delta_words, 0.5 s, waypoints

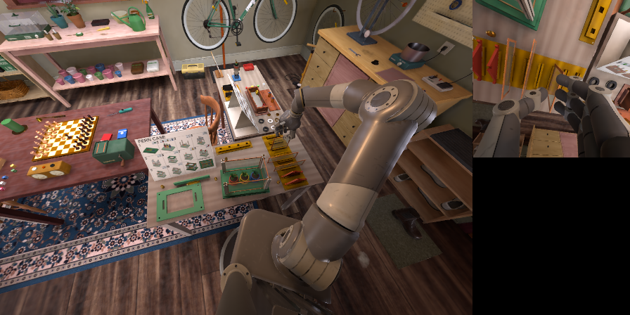R 287 740 618, -5 100 7, -46 -8 88, 13, tips 0 -19 176, 30 17 178, 0 17 178, -30 17 178. Base. Head 16 58. Camera 946, 0 85 52, 100 0 0

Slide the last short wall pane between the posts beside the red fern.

R right 19 down 25 away 34 cw 13 tipright 1 open 1t500500500i500500500m500500500r500500500 B500500500 E499500
